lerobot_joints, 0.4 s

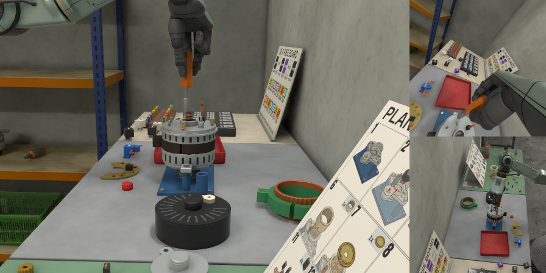R joints 26 22 94 34 -98 -58, 620 -129 255, 1 -1 -100, 74 67 0, 19, tips 20 37 148, 31 75 150, 8 75 149, -14 52 67. Torso joints 817. Base. Camera 237 -950 323, 45 86 -25, 89 -46 2
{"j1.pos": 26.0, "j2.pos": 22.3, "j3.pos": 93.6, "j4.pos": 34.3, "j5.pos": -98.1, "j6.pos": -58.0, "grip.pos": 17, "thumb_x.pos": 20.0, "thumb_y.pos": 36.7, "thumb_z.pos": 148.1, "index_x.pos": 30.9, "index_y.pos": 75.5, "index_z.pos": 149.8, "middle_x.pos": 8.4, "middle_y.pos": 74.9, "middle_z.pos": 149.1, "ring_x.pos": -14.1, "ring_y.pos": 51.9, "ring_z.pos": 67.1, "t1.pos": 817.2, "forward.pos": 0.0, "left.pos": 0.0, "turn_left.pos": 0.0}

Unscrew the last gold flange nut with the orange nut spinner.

{"j1.pos": 26.3, "j2.pos": 28.7, "j3.pos": 83.2, "j4.pos": 39.0, "j5.pos": -107.1, "j6.pos": -76.2, "grip.pos": 4, "thumb_x.pos": 22.5, "thumb_y.pos": 65.0, "thumb_z.pos": 137.7, "index_x.pos": 28.1, "index_y.pos": 59.3, "index_z.pos": 144.0, "middle_x.pos": 7.7, "middle_y.pos": 62.7, "middle_z.pos": 144.0, "ring_x.pos": -14.1, "ring_y.pos": 51.9, "ring_z.pos": 67.0, "t1.pos": 817.2, "forward.pos": 0.0, "left.pos": 0.0, "turn_left.pos": 0.0}
